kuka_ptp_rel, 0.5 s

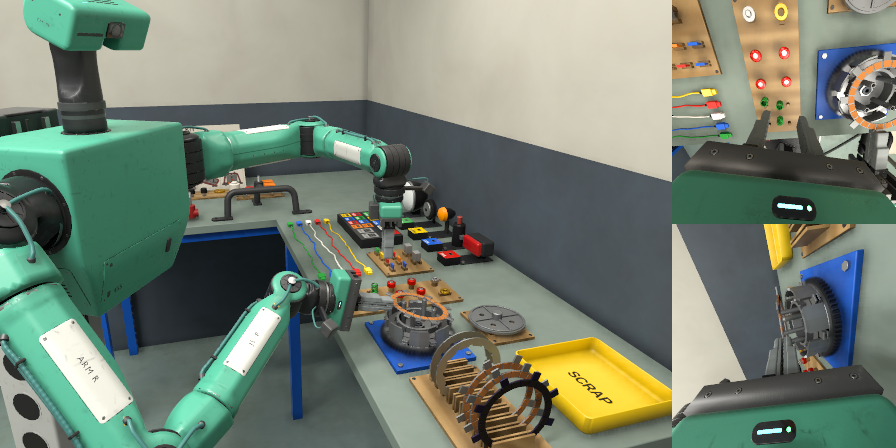R joints 40 10 -71 108 -19 -59 150, 572 155 103, 84 50 -22, -19 -11 -97, 1. L joints 91 63 -91 110 91 -90 63, 542 341 145, 0 0 -100, 27 -96 0, 40. Torso joints 640. Base. Camera 714 -750 585, -25 91 -33, 97 26 0

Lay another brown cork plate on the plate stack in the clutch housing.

R: PTP_REL {A1 -2.82, A2 -0.29, A3 0.91, A4 -1.69, A5 -2.16, A6 2.52, A7 -0.45}
R: GRIP(16.5)
L: PTP_REL {A1 -0.05, A2 -0.01, A3 -0.03, A4 -0.01, A5 -0.04, A6 0.06, A7 -0.01}
